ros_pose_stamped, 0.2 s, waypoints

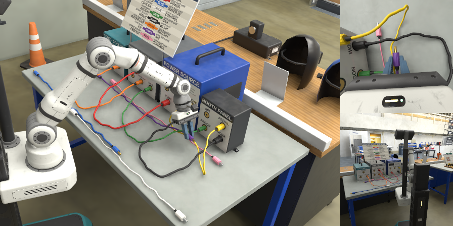R 657 -126 101, 13 -37 -92, -96 -27 -3, 18. Base. Camera 35 -1289 1162, 33 74 -59, 93 -36 7
pose: {position: {x: 0.6573, y: -0.1261, z: 0.1010}, orientation: {x: 0.780, y: -0.593, z: 0.167, w: 0.110}}
gripper: {position: 0.0175}
base: {forward: 0.0000, left: 0.0000, turn_left: 0.000}

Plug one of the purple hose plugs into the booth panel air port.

pose: {position: {x: 0.6565, y: -0.1280, z: 0.1050}, orientation: {x: 0.780, y: -0.593, z: 0.167, w: 0.110}}
gripper: {position: 0.0001}
